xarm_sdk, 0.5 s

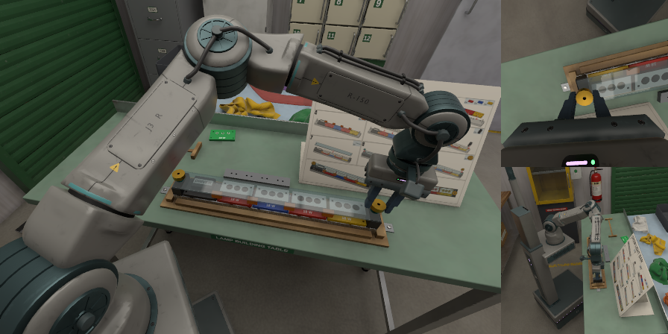R 6 -569 82, 0 0 -100, 74 67 0, 31. Base. Camera -132 -162 509, 62 -35 -71, -48 -88 1
arm.set_servo_cartesian([5.8, -568.9, 81.7, 179.9, 0.1, 131.9])
arm.set_gripper_position(238)
base.move(0.0, 0.0, 0.0)

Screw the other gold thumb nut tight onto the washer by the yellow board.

arm.set_servo_cartesian([5.8, -568.9, 83.6, 179.9, 0.3, 90.3])
arm.set_gripper_position(160)
